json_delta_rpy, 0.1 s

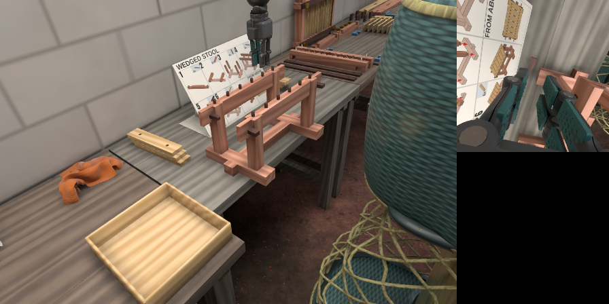R 668 -216 1026, 0 0 -100, -99 11 0, 24. Base. Camera 37 747 1438, 54 -61 -59, -79 -60 -10

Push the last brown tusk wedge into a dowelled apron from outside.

{"arm": {"position": {"x": -0.5, "y": -5.8, "z": -24.3}, "rotation": {"roll": 0.2, "pitch": 0.0, "yaw": -1.5}}}
